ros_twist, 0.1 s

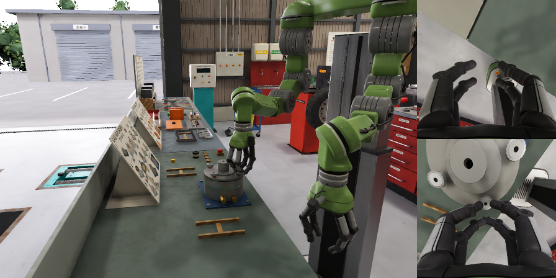R 462 -52 128, 0 -1 -100, -99 -14 0, 10, tips 16 -13 144, 18 14 145, -18 4 145, -18 -5 145. L 513 354 100, 0 0 -100, 18 -98 0, 37, tips 19 27 146, 18 -26 147, -18 -26 147, -18 27 146. Base. Camera 1040 719 519, -48 -83 -28, -87 50 -1

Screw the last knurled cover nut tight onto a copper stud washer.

right_twist: {linear: {x: 0.024, y: -0.039, z: 0.138}, angular: {x: 0.03, y: -0.01, z: -0.25}}
right_gripper: {position: 0.015}
right_thumb: {thumb_x: 0.000, thumb_y: -0.101, thumb_z: 0.041}
right_index: {index_x: 0.000, index_y: 0.159, index_z: 0.051}
right_middle: {middle_x: 0.000, middle_y: 0.191, middle_z: 0.060}
right_ring: {ring_x: 0.000, ring_y: -0.181, ring_z: 0.061}
left_twist: {linear: {x: 0.007, y: 0.003, z: -0.005}, angular: {x: 0.00, y: 0.00, z: 0.00}}
left_gripper: {position: 0.038}
left_thumb: {thumb_x: 0.000, thumb_y: 0.000, thumb_z: 0.000}
left_index: {index_x: 0.000, index_y: 0.000, index_z: 0.000}
left_middle: {middle_x: 0.000, middle_y: 0.000, middle_z: 0.000}
left_ring: {ring_x: 0.000, ring_y: 0.000, ring_z: 0.000}
cmd_vel: {linear: {x: 0.000, y: 0.000}, angular: {z: 0.00}}
